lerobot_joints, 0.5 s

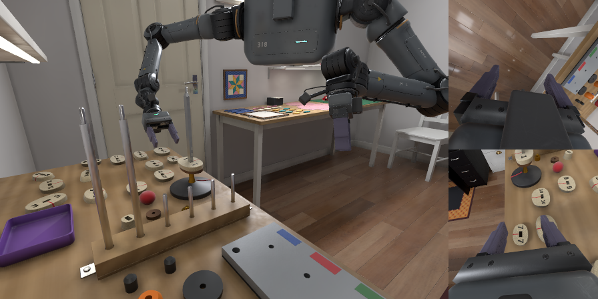R joints 73 93 -122 115 -7 22 -135, 349 -331 79, 39 70 -59, 87 -49 0, 67. L joints 0 43 -43 142 30 -108 110, 329 224 122, 31 17 -93, 95 -10 30, 94. Torso joints 425. Base. Camera 962 201 297, -85 -42 -31, -44 90 -2
{"right_j1.pos": 73.2, "right_j2.pos": 92.6, "right_j3.pos": -122.0, "right_j4.pos": 114.6, "right_j5.pos": -7.0, "right_j6.pos": 22.3, "right_j7.pos": -135.0, "right_grip.pos": 72, "left_j1.pos": -0.5, "left_j2.pos": 43.1, "left_j3.pos": -43.0, "left_j4.pos": 141.8, "left_j5.pos": 29.8, "left_j6.pos": -108.1, "left_j7.pos": 110.4, "left_grip.pos": 100, "t1.pos": 424.5, "forward.pos": 0.0, "left.pos": 0.0, "turn_left.pos": 0.0}

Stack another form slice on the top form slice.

{"right_j1.pos": 67.2, "right_j2.pos": 100.0, "right_j3.pos": -123.9, "right_j4.pos": 105.3, "right_j5.pos": -3.8, "right_j6.pos": 40.5, "right_j7.pos": -143.5, "right_grip.pos": 72, "left_j1.pos": -0.4, "left_j2.pos": 43.2, "left_j3.pos": -43.1, "left_j4.pos": 141.8, "left_j5.pos": 29.7, "left_j6.pos": -108.1, "left_j7.pos": 110.5, "left_grip.pos": 100, "t1.pos": 424.5, "forward.pos": 0.1, "left.pos": 0.1, "turn_left.pos": 0.0}
